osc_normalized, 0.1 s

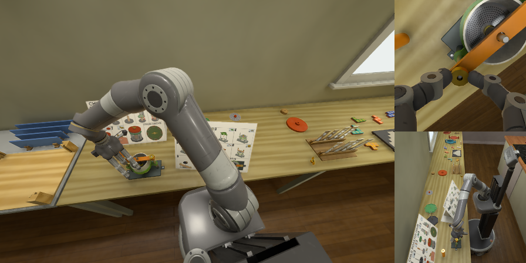R 441 439 177, 0 -1 -100, -83 -55 0, 20, tips 0 -23 176, 30 117 164, 0 20 177, -30 113 167. Base. Head -16 52. Camera 13 136 825, 60 -17 -78, -28 -96 0

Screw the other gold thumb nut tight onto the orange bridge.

[0.000, 0.000, 0.005, 0.000, 0.001, -0.304, 0.93, 0.000, 0.000, 0.000, 0.000, -0.014, 0.011, 0.000, 0.000, 0.000, 0.000, -0.004, 0.008, 0.000, 0.000, 0.000, 0.000, 0.000]
